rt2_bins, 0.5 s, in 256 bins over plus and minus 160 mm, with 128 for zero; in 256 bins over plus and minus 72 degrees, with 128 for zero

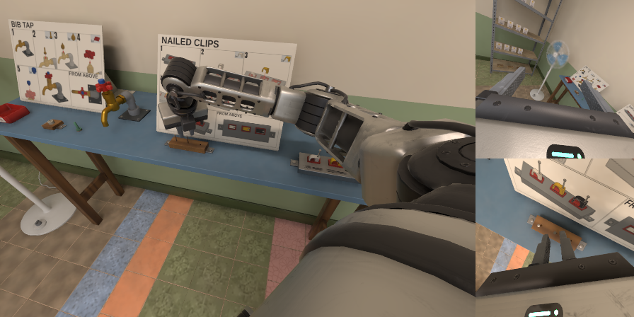R 570 -247 67, 39 -10 -92, -25 -97 0, 20. L 326 499 424, 99 9 -7, 10 -97 23, 110. Head -40 44. Camera 103 -53 431, 55 -46 -70, -64 -77 0

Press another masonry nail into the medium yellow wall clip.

0 132 127 113 128 127 129 208 128 128 128 128 128 128 0 128 128
